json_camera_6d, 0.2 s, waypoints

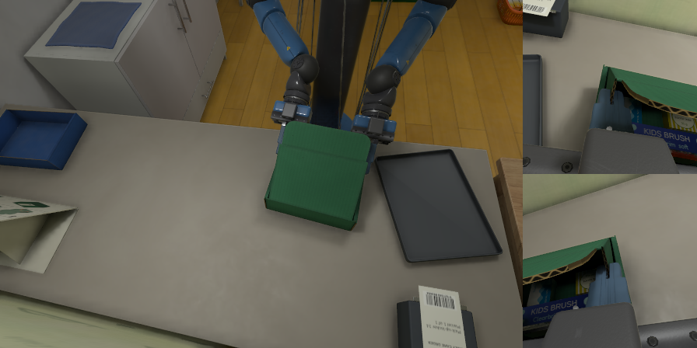R 54 -60 711, -27 96 -3, -93 -25 28, 2. L 248 -13 662, -23 97 -5, -96 -22 18, 2. Base. Camera 719, -9 -48 -87
{"right": {"position": [0.054, -0.060, 0.711], "rotation": [-0.258, -0.105, -0.961, -0.928, -0.249, 0.276], "gripper": 0.002}, "left": {"position": [0.248, -0.013, 0.662], "rotation": [-0.165, -0.090, -0.982, -0.959, -0.217, 0.181], "gripper": 0.002}, "base": [0.000, 0.000, 0.000]}

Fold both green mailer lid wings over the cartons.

{"right": {"position": [0.056, -0.059, 0.722], "rotation": [-0.239, -0.191, -0.952, -0.928, -0.243, 0.281], "gripper": 0.004}, "left": {"position": [0.250, -0.012, 0.674], "rotation": [-0.148, -0.167, -0.975, -0.956, -0.229, 0.184], "gripper": 0.003}, "base": [0.000, 0.000, 0.000]}
